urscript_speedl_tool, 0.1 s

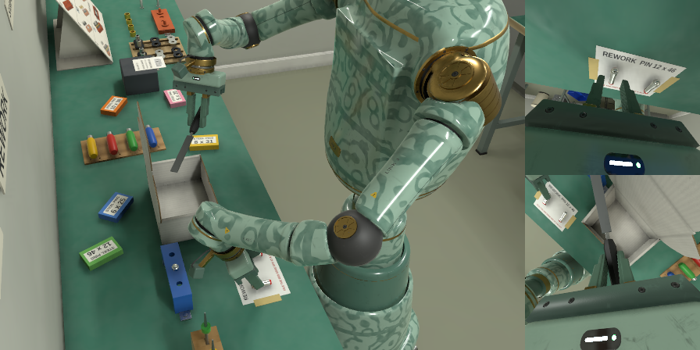R -133 742 1048, -8 95 -31, -97 0 25, 18. L 11 944 752, 41 90 12, -30 1 95, 29. Base. Camera 984, 2 65 76, 100 -3 0

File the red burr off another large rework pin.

speedl(in_tool([0.000, 0.000, 0.000, 0.00, 0.00, 0.00]), a=5) # right
rq_move(255) # right
speedl(in_tool([0.000, 0.000, 0.000, 0.00, 0.00, 0.00]), a=5) # left
rq_move(188) # left
set_base([0.000, 0.000, 0.00])
